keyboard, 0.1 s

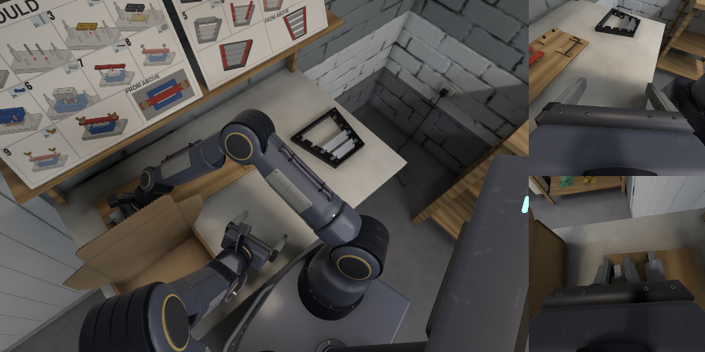R -371 903 297, -57 70 -42, -60 0 80, 24. L 32 806 289, 45 54 71, 85 -1 -53, 110. Base. Camera 1755, 4 88 48, 100 -4 0

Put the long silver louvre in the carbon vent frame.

R> i1 x24
